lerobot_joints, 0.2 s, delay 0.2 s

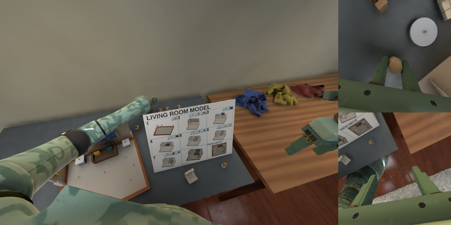R joints 115 77 -106 129 133 -111 77, 338 -334 321, -1 -1 -100, 20 -98 1, 70. L joints 42 27 -50 75 67 -82 29, 542 194 43, 26 -14 -96, -47 -88 0, 26. Torso joints 415. Base. Head 12 49. Camera 118 15 649, 65 13 -75, 20 -98 0
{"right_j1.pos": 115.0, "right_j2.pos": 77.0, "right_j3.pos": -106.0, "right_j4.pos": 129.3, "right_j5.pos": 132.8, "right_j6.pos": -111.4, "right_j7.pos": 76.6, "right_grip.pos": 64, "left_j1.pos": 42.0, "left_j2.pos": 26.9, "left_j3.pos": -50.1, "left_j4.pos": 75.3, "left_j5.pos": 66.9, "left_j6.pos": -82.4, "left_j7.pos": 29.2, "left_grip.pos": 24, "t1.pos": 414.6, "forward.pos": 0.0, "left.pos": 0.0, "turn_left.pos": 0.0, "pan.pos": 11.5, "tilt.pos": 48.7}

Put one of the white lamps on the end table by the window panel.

{"right_j1.pos": 115.0, "right_j2.pos": 77.1, "right_j3.pos": -106.0, "right_j4.pos": 129.3, "right_j5.pos": 132.8, "right_j6.pos": -111.4, "right_j7.pos": 76.6, "right_grip.pos": 63, "left_j1.pos": 43.0, "left_j2.pos": 28.9, "left_j3.pos": -49.4, "left_j4.pos": 79.7, "left_j5.pos": 69.9, "left_j6.pos": -87.0, "left_j7.pos": 32.4, "left_grip.pos": 18, "t1.pos": 414.6, "forward.pos": 0.0, "left.pos": 0.0, "turn_left.pos": 0.0, "pan.pos": 11.5, "tilt.pos": 48.7}
